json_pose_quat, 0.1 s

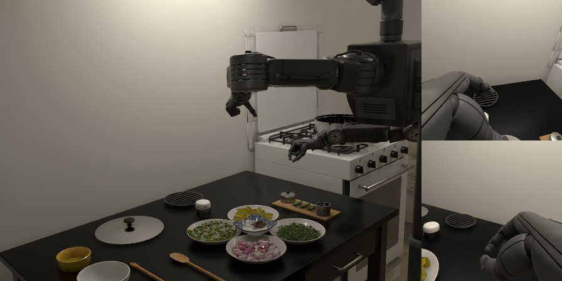R 494 -191 211, 31 52 -79, 95 -17 26, 0, tips 14 31 102, 14 47 103, 5 37 61, -8 34 54, -18 33 49. L 505 120 451, -1 -65 -76, -100 2 0, 72, tips 12 3 105, 20 -81 105, 5 -82 105, -8 -34 55, -18 -33 50. Base. Camera -425 1407 728, 63 -74 -23, -77 -64 -4
{"right": {"position": [0.494, -0.191, 0.211], "rotation": [0.094, -0.701, -0.636, -0.308], "gripper": 0.000, "thumb": [0.014, 0.031, 0.102], "index": [0.014, 0.047, 0.103], "middle": [0.005, 0.037, 0.061], "ring": [-0.008, 0.034, 0.054], "little": [-0.018, 0.033, 0.049]}, "left": {"position": [0.505, 0.120, 0.451], "rotation": [0.246, 0.657, -0.671, 0.242], "gripper": 0.072, "thumb": [0.012, 0.003, 0.105], "index": [0.020, -0.081, 0.105], "middle": [0.005, -0.082, 0.105], "ring": [-0.008, -0.034, 0.055], "little": [-0.018, -0.033, 0.050]}, "base": [0.000, 0.000, 0.000]}

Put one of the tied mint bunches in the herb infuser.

{"right": {"position": [0.439, -0.202, 0.156], "rotation": [0.154, -0.744, -0.579, -0.297], "gripper": 0.015, "thumb": [0.012, 0.020, 0.105], "index": [0.012, 0.058, 0.105], "middle": [0.005, 0.037, 0.062], "ring": [-0.008, 0.034, 0.055], "little": [-0.018, 0.033, 0.050]}, "left": {"position": [0.483, 0.083, 0.380], "rotation": [0.262, 0.620, -0.703, 0.232], "ring": [-0.008, -0.034, 0.056]}}
